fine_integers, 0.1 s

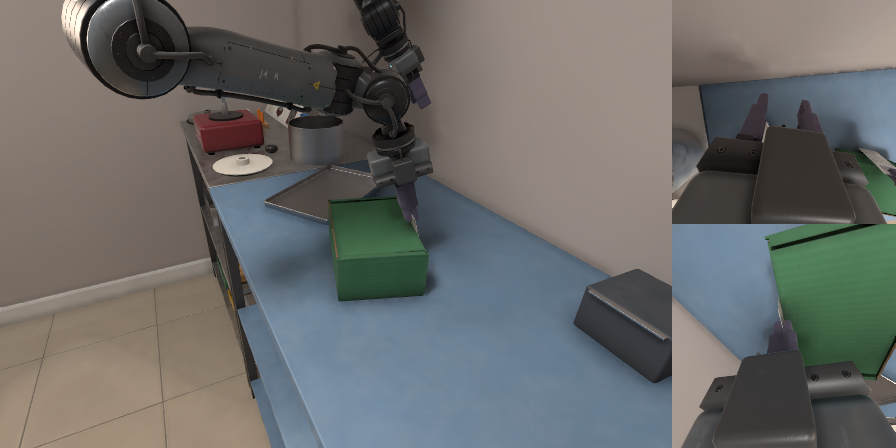R 288 -29 109, 26 3 -97, -96 -11 -26, 0. L 351 331 233, 50 14 -85, 21 -98 -4, 44. Base. Camera 182 -647 425, -4 88 -48, 100 3 -2
28779,-2945,10884,-21891,19508,-2546,27,35050,33071,23304,-29244,-2935,-8166,4442,0,0,0

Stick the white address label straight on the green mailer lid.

28397,-3040,12506,-21541,19185,-3089,0,34403,30547,23100,-29700,-743,-8070,442,-4,-4,0
